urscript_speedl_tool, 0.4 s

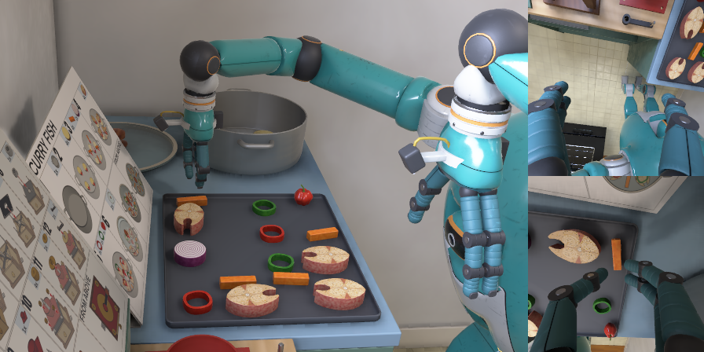R -82 579 1125, 2 100 2, -31 -2 95, 22, tips 0 -20 145, 12 20 146, -12 20 146. L 244 387 625, 0 100 0, -26 0 96, 126, tips 0 75 145, 12 -74 147, -12 -74 147. Base. Camera 651, 4 45 89, 100 -8 0

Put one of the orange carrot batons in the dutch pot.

speedl(in_tool([0.003, -0.001, 0.010, 0.00, 0.01, 0.00]), a=5) # right
rq_move(205) # right
set_thumb([0.000, 0.000, 0.000]) # right
set_index([0.000, 0.000, 0.000]) # right
set_middle([0.000, 0.000, 0.000]) # right
speedl(in_tool([0.000, 0.000, 0.000, 0.00, 0.00, 0.00]), a=5) # left
rq_move(0) # left
set_thumb([0.000, 0.000, 0.000]) # left
set_index([0.000, 0.000, 0.000]) # left
set_middle([0.000, 0.000, 0.000]) # left
set_base([0.000, 0.000, 0.000])
